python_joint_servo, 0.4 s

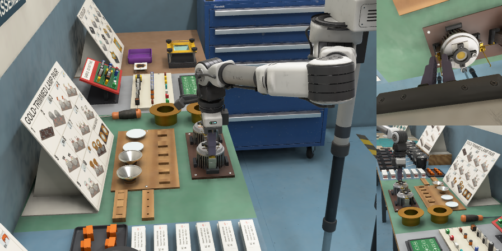R joints -72 101 96 136 86 78 122, 574 31 80, -1 -1 -100, -6 -100 1, 12. Torso joints 590. Base. Camera 766 1242 741, -10 -90 -43, -99 12 -2
arm.servo_j([-1.265, 1.767, 1.675, 2.365, 1.495, 1.358, 2.126])
arm.gripper.move(0.012)
torso.move(0.590)
base.move(0.000, 0.000, 0.000)

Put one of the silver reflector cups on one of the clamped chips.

arm.servo_j([-1.271, 1.809, 1.573, 2.345, 1.389, 1.403, 2.148])
